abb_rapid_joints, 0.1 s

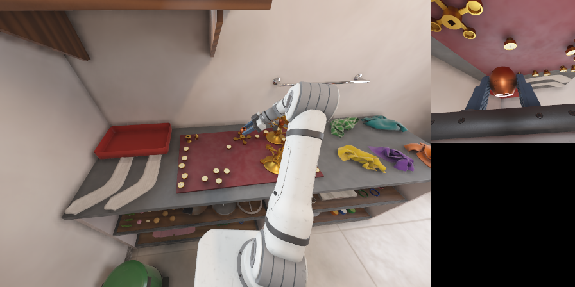R joints 15 40 87 48 71 56, 658 2 157, 6 71 -71, -100 8 0, 40. Torso joints 457. Base. Camera 6 152 691, 71 2 -70, 3 -100 0
MoveAbsJ [14.9,40.2,87.0,47.6,70.9,55.9], vmax, fine, tool0;
g_MoveTo 39.8;
Set_torso [456.5];
Set_base [0.0,0.0,0.0];

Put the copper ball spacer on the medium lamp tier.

MoveAbsJ [19.7,36.5,89.3,45.2,74.7,54.1], vmax, fine, tool0;
g_MoveTo 0.5;
Set_base [0.2,0.0,0.0];
